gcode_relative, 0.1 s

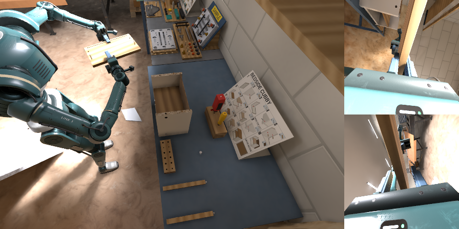R 404 90 1105, -13 99 -1, 1 -1 -100, 50. L 431 224 1103, 13 -99 2, -1 2 100, 16. Base. Camera 429 -762 1712, 22 49 -85, 92 -40 1

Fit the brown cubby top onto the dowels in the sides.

T1 G91 G1 X0.5 Y0.8 Z-0.3
T2 G91 G1 X0.0 Y0.0 Z0.0 A0.0 B0.0 C0.0 S0.0
